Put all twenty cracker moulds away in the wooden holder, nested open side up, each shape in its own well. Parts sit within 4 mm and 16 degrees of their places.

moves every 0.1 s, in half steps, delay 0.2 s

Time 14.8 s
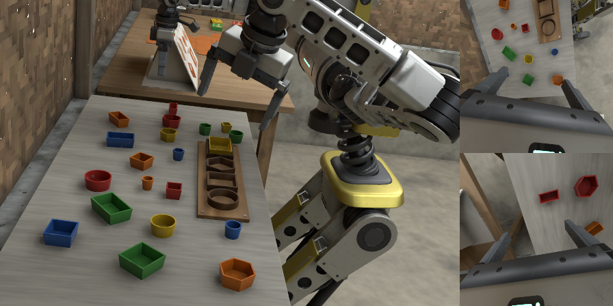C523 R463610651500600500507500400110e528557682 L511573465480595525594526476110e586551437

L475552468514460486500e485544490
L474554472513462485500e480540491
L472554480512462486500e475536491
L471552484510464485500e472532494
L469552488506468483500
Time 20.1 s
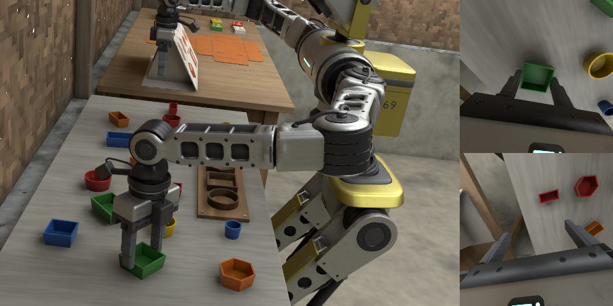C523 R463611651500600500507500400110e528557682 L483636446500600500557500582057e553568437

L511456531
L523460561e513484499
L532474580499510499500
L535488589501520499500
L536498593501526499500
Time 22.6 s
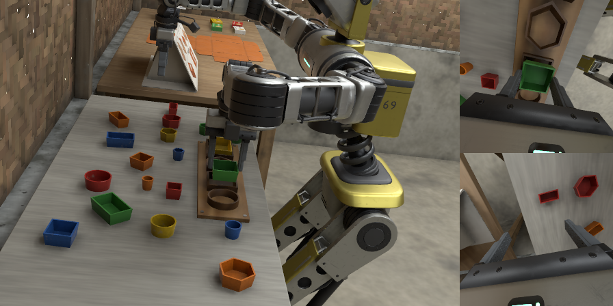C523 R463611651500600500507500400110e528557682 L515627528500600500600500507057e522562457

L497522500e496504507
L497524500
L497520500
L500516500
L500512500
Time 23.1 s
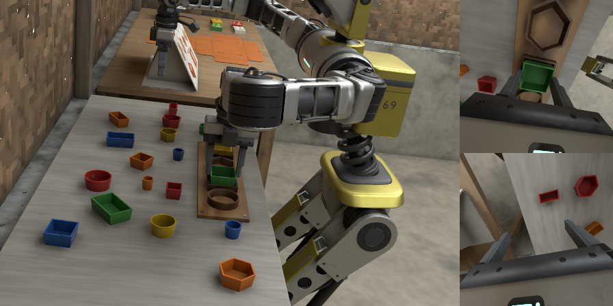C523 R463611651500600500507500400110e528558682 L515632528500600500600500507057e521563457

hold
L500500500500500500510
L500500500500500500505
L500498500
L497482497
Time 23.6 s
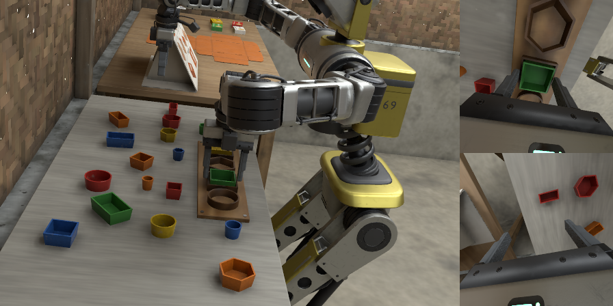C523 R463611651500600500507500400110e528558682 L515633528500600500600500507065e521564458

L489466488
L464472462
L438484438
L427492426500502500500
L424498423499504501503
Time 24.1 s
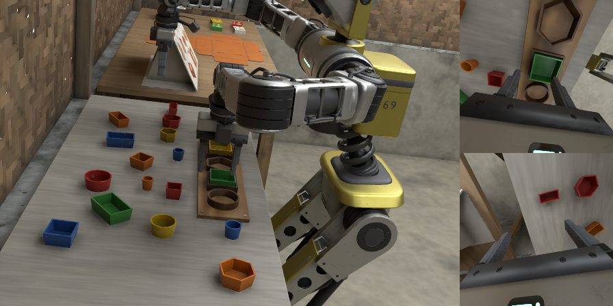C523 R463611651500600500507500400110e528558682 L509628523500600500600500507062e524562454

L423500422
L423500422500502500500
L424500423500504500500e509498495
L424500423e499498501
L424500423499504501500e491502505
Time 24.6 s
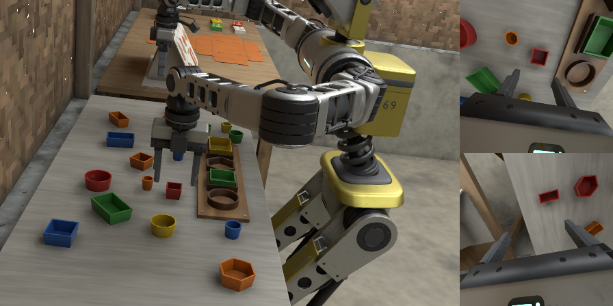C523 R463610651500600500507500400110e528557682 L486627499501600500600499504065e534563447

L424502423e488500508
L423500425499504501500
L423498425
L421500423500502500500
L423502425500504500500
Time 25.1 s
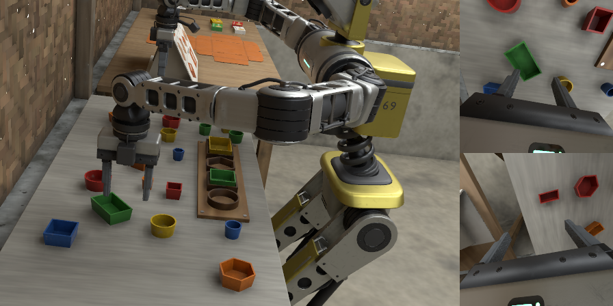C523 R463611651500600500506500400110e528558682 L464627478500600500600500501065e529564450

L427504429
L435508438499502501500
L452512455499502501500
L471516472
L485510487500502503500
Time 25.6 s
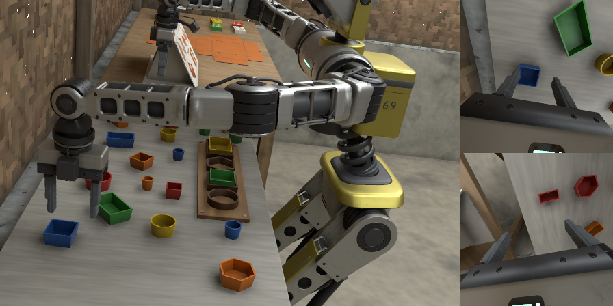C523 R463611651500600500507500400110e528558682 L446629460501600500600499499065e517567461

L494504497
L499500501499500501500
hold
hold
L500510500500498500500
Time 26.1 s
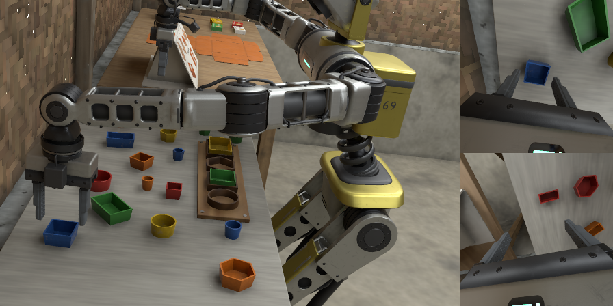C523 R463611651500600500507500400110e528558682 L444630459500600500600500498065e516568463

L500520500500496500500
L500522500
L500518500
L500510500
L500504500
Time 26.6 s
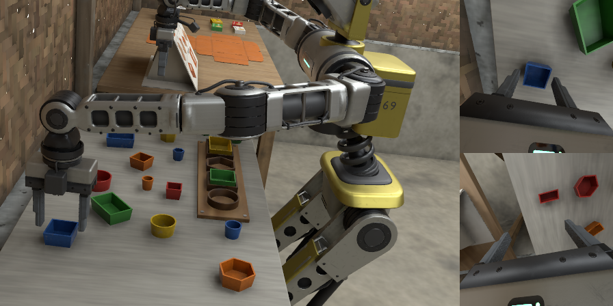C523 R463611651500600500507500400110e528558682 L444634458500600500600500500065e515570464

hold
L500500500500500500481
hold
L500500500
hold
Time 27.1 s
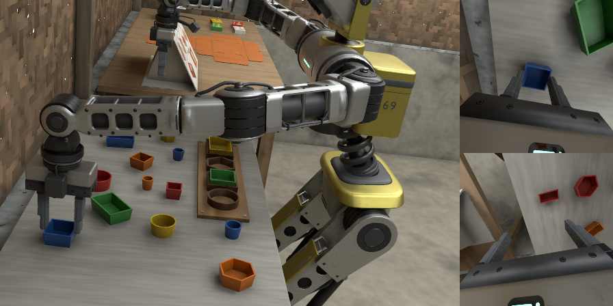C523 R463611651500600500507500400110e528558682 L444635459500600500600500500049e515571464

L500490500500500500496
L500472500
L510454510
L530446529
L548452548
L562472562
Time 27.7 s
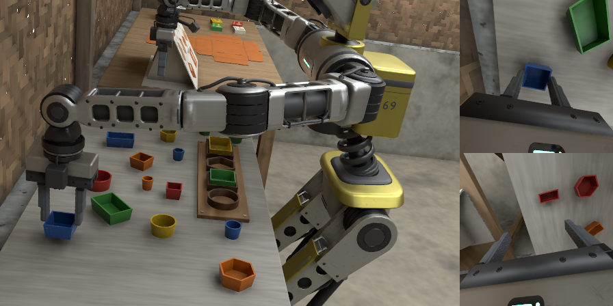C523 R463611651500600500507500400110e528558682 L446628460500600500600500500049e519566459

L570490571501498499500
L575498573e539488468
L573500574501498499500
L573500574501498499500
L573502574501498499500
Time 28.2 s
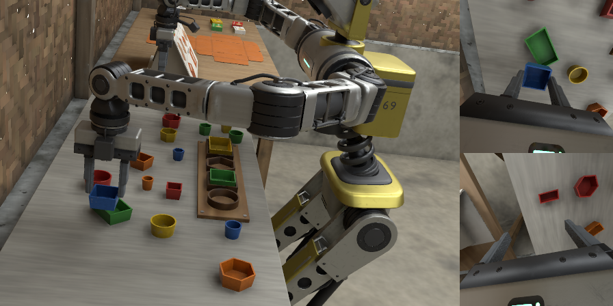C523 R463610651500600500507500400110e528557682 L464622478499600500600501501049e531562449

L573502574501498499500
L573500574500496497500
L572500575
L572500575e493488507
L572500572501498499500e490490507
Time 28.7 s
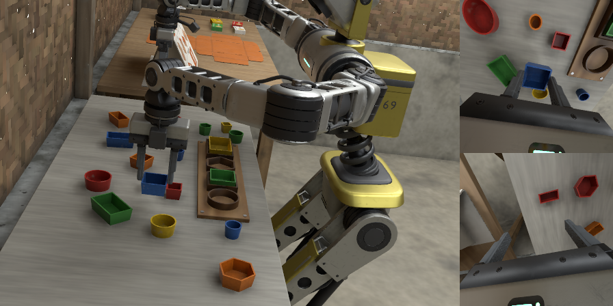C523 R463611651500600500507500400110e528558682 L484622498500600499600500503049e534561446

L572500572e481492512
L572502572500498500500
L569502570500498500500
L564502564501498499500
L553506552501498499500
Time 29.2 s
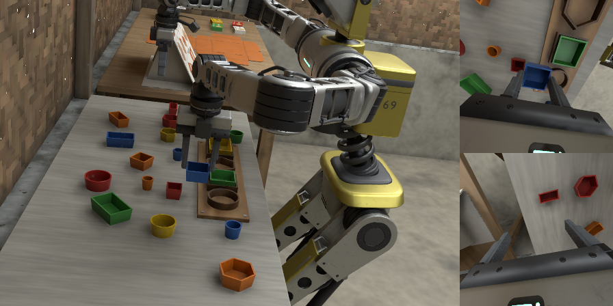C523 R463611651500600500507500400110e528557682 L503623516500600499600500505049e530559450

L536508538
L519506520500498500500
L507502507
hold
hold
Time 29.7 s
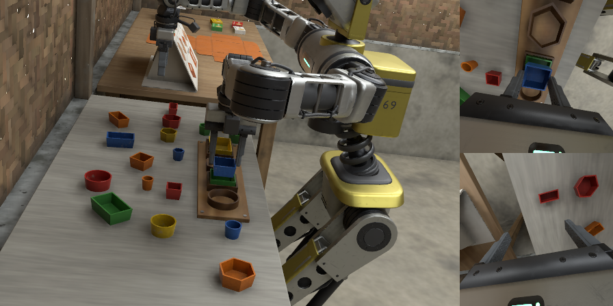C523 R463611651500600500507500400110e528557682 L515624528500600500600500507049e522559457

L499512501
L498524504
L500530503
L500530500
L499522499
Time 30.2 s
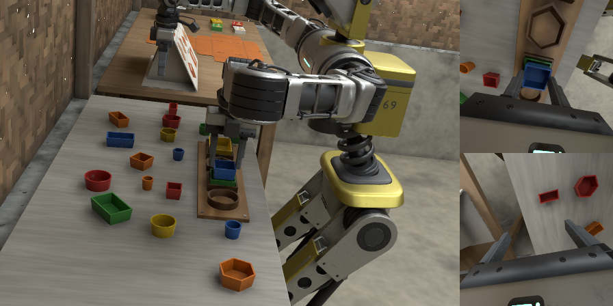C523 R463611651500600500507500400110e528557682 L515627529500600500600500507049e521561458

L500514500
hold
L500500500500498500510
L500500500500498500505
L500500500500500500500
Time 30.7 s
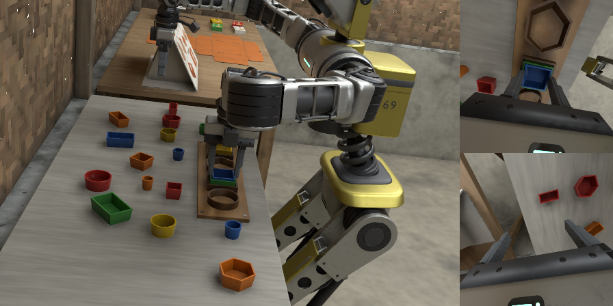C523 R463611651500600500507500400110e528557682 L515632529500600500600500507049e520563458

L500500500
L499496499
L499482496
L499468484
L497472450e552482453
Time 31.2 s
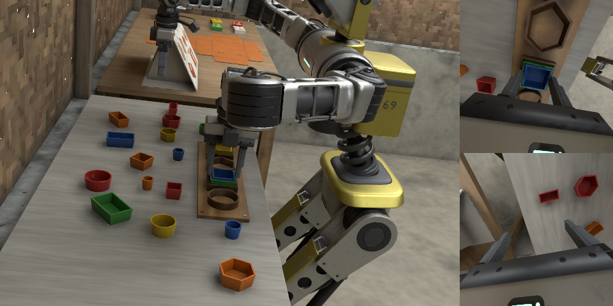C523 R463611651500600500506500400110e528557682 L515631528500600500600500507054e520563458

L495484414500498500518e587494431
L495492397e606508426
L497498392
L501500391499498499500
L505500393
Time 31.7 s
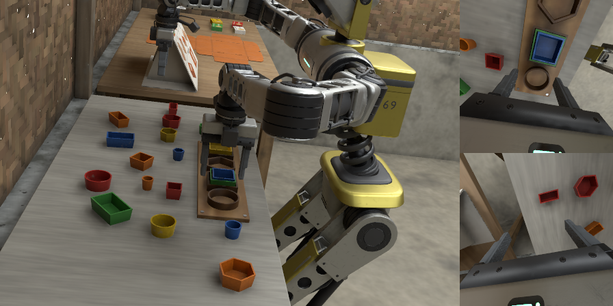C523 R463610651500600500507500400110e528557682 L514625509500600500600500508072e544562441

L508500393500498500500
L511500393
L517500393499498501500
L520500393497496500500
L522502393
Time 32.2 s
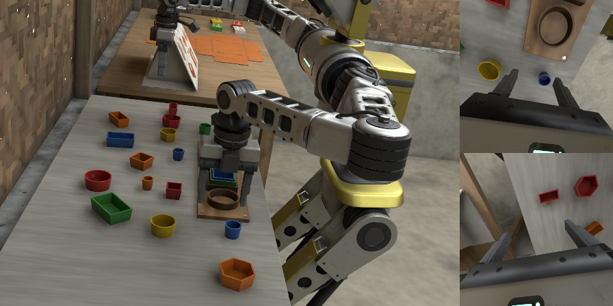C523 R463611651500600500507500400110e528557682 L516625479500600501599500510072e575568434

L525504396500498500500e573524513
L528508404500498500500
L526512417
R500500500 L518518441497498500500
L509522466
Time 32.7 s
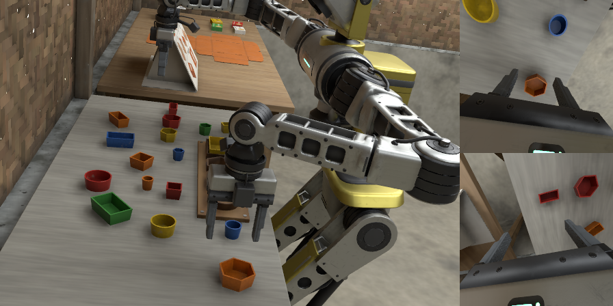C523 R463611651500600500507500400110e528558682 L522627451500600501599500513072e594573437

L505516485
hold
L500500500500500500500
hold
L499500501
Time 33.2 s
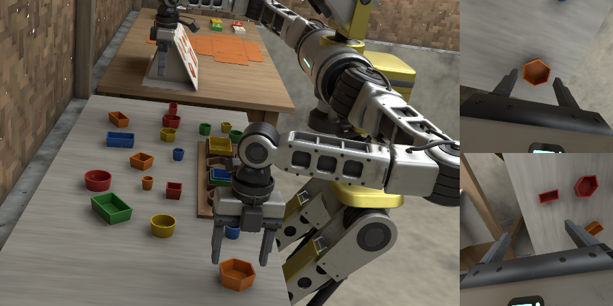C523 R463611651500600500507500400110e528558682 L524630444500600500599500514072e596573437

L500502503500496500500
L500506503500492500500
L500512500500490500500
L500514500500490500500
L500516500
L499516501
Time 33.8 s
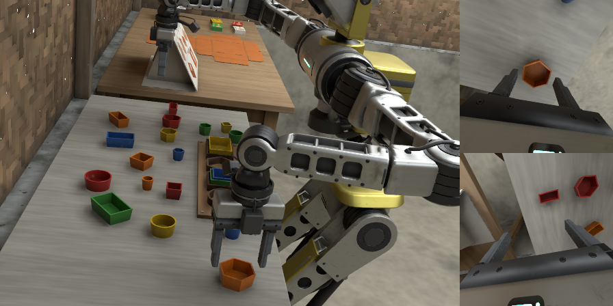C523 R463611651500600500507500400110e528558682 L524632444500600500598500519072e596573437

L500514500
L500510500
hold
hold
L500500500500500500482
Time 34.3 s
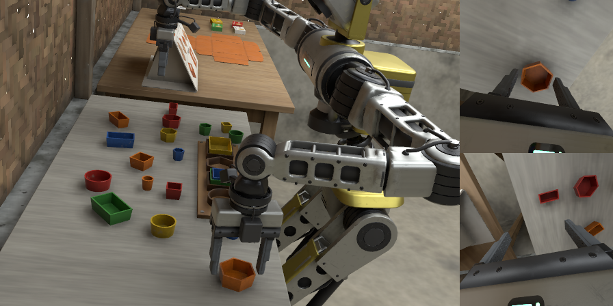C523 R463611651500600500507500400110e528558682 L524636444500600500598500521072e595573437

hold
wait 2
L500498500500500500496
L500480500
L500458506
L491446531e492506497
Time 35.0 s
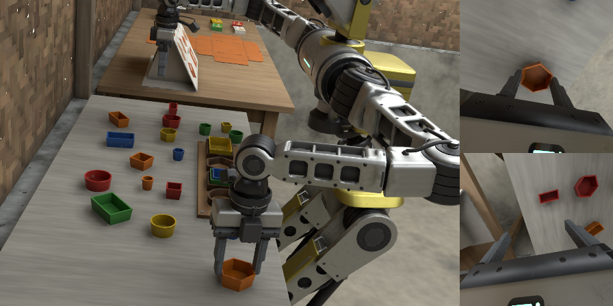C523 R463611651500600500507500400110e528558682 L524635444500600500598500521057e596573437

L483444560
L475460584
L474482600500502500500
L476496606501504499500
L478500607501504499500
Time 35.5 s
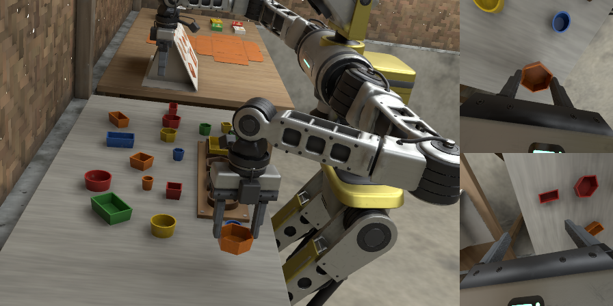C523 R463611651500600500507500400110e528558682 L520623459500600499598500521057e586571435

L479502608501504501500
L480500607501506501500e401474506
L483500607e392468514
L486500607500504500500
L489500607500504500500
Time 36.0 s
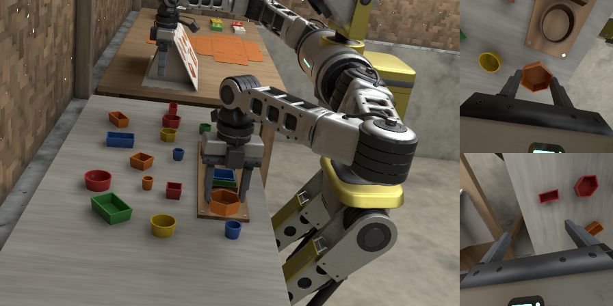C523 R463610651500600500507500400110e528557682 L515623489500600500599500516057e559564436

L490500609503504500500
L493500609503504500500e387476567
L496500609500504500500
L497500610500506500500
L499502609503506500500
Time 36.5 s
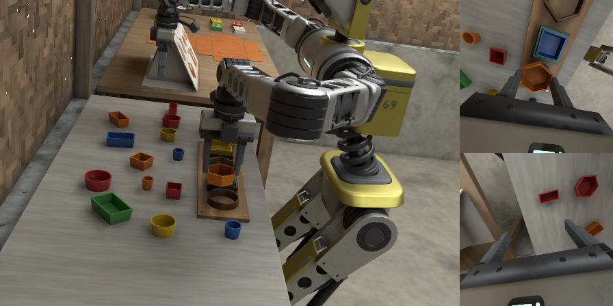C523 R463611651500600500507500400110e528557682 L513623519500600499599500512057e527558453

L500508602503504500500
L503514591500504500500e440498588
L503518564501504501500
L502520537
L502514514
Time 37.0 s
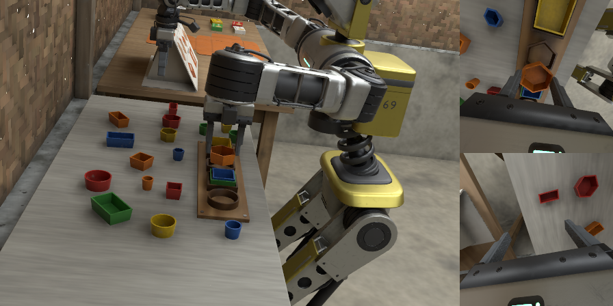C523 R463611651500600500507500400110e528558682 L513625546500600499600500507057e508558477

L500506503500502500500
L500500500
hold
hold
hold
